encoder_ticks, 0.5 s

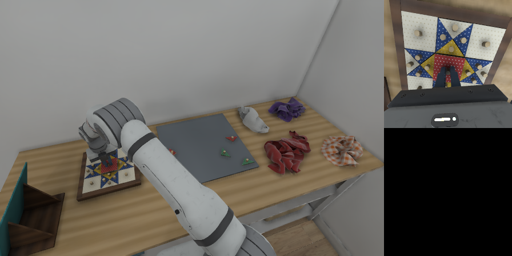R joints -33 58 73 -1 46 19, 625 360 848, 4 1 -100, 24 -97 0, 11. Torso joints 541. Base. Camera 3 126 1577, 70 -21 -68, -29 -96 0
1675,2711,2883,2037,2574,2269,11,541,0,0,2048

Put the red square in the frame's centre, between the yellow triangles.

1675,2725,2880,2036,2564,2269,0,541,0,0,2048
